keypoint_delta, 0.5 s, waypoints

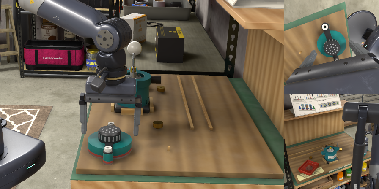R -60 456 978, -1 100 0, -100 -1 -1, 110. Camera 525, 1 35 94, 100 -3 0

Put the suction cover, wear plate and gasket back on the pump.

R499540499502500500502501500
